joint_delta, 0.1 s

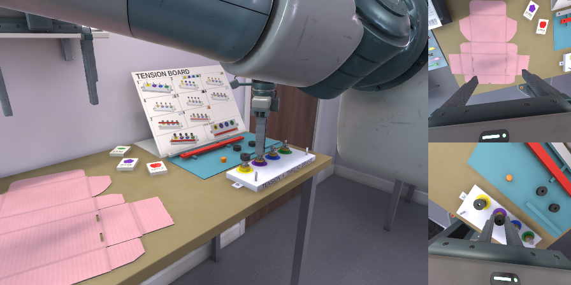R joints 86 24 -96 125 -97 85 -116, 443 -47 64, 0 0 -100, 60 -80 0, 28. L joints 137 74 -122 113 106 -98 36, 471 474 270, 0 0 -100, 0 -100 0, 128. Torso joints 673. Base. Camera -106 539 380, 75 -56 -35, -60 -80 0

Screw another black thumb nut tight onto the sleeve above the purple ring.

R483501520500494520868472 B500500500
